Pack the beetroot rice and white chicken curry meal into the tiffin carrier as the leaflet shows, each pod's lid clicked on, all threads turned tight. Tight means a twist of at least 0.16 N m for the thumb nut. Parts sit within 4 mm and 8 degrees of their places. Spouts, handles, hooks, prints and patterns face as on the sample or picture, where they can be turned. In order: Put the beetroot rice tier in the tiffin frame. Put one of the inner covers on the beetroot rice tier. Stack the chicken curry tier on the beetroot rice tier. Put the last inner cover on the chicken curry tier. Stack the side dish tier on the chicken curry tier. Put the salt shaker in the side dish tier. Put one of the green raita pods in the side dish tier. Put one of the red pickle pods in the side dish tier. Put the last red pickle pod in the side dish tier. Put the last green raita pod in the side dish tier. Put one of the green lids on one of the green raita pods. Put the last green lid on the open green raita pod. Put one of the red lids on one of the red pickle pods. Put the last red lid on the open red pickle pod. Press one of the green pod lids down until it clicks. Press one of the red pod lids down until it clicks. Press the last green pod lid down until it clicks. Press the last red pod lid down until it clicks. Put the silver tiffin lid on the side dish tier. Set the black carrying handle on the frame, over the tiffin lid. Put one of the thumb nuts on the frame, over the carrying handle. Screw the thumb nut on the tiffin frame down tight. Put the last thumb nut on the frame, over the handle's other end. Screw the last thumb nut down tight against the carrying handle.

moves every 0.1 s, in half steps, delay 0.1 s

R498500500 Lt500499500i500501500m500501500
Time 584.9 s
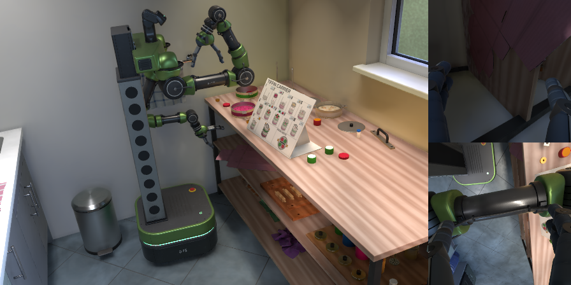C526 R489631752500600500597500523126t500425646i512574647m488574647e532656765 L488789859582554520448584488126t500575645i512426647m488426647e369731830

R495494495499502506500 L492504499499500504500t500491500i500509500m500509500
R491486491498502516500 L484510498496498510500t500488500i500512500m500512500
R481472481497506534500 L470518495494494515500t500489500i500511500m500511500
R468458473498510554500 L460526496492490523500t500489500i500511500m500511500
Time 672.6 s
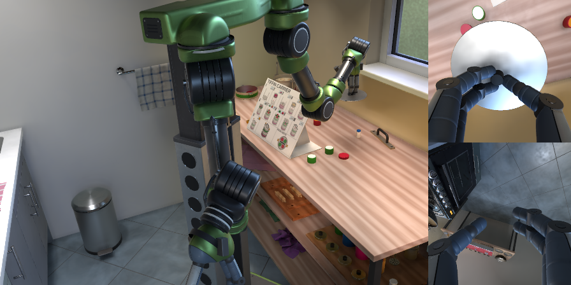C526 R494643387498586450580531551036t500473645i512526647m488526647e501663482 L654666701500600500508500600005t500511643i512486646m488492645e598653632

R497470500e499462508 L497468500e497462497
R497482500e500476506 L497478500e497476497
hold
L497494500
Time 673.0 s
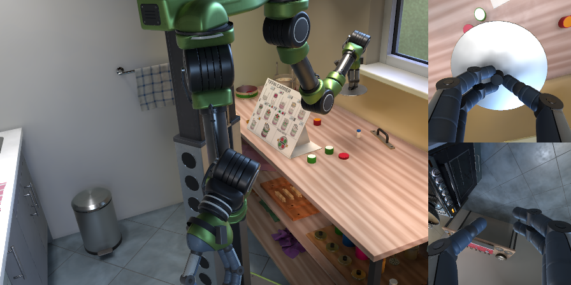C526 R494637387498586450580531551036t500473645i512526647m488526647e501656484 L654660701500600500508500600005t500511643i512486646m488492645e598646632

R497498500
hold
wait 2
B499501500
B495503500
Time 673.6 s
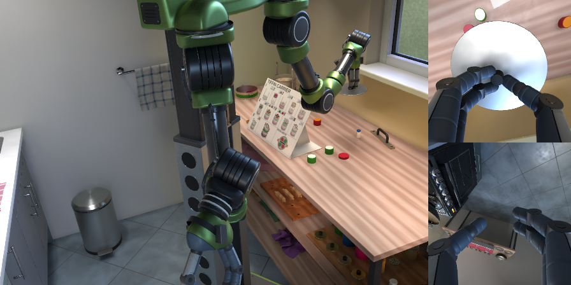C526 R494637387498586450580531551036t500473645i512526647m488526647e501656484 L654660701500600500508500600005t500511643i512486646m488492645e598645632

B490506500
B486510500
B482513500
B477516500
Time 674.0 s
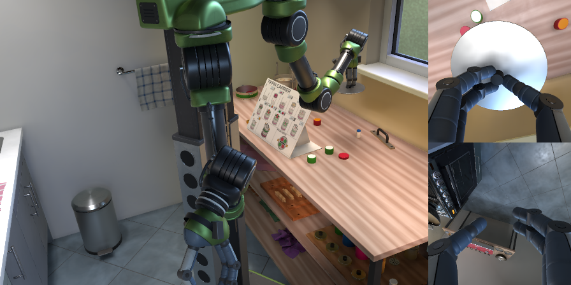C526 R492637392498587450580531551036t500473645i512526647m488526647e499656488 L652659706500600500508500600005t500511643i512486646m488492645e596645636

Lt500486495i500520490 B473519499
B469521499
B466523500
B462526500
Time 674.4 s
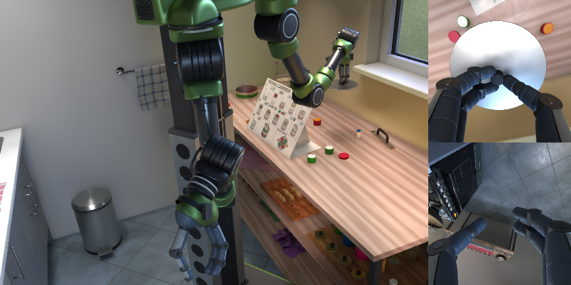C526 R487637407498586450581531551036t500473645i512526647m488526647e494656501 L647660720500600500508500600005t500512644i512487646m488492645e592645649

B459529499
B455531499
B452533500
B449535500
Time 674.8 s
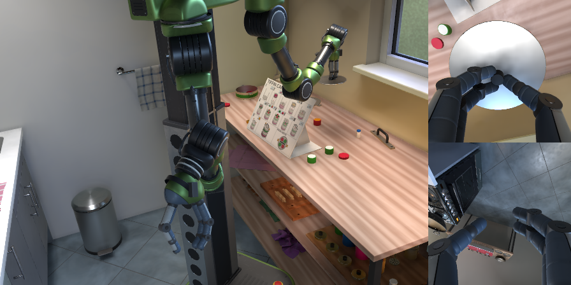C526 R479637428498587450581531550036t500473645i512526647m488526647e487656521 L640660741500600500508500600005t500512644i512487646m488492645e584645669

B447537499
B445538499
B443539499
B442540500
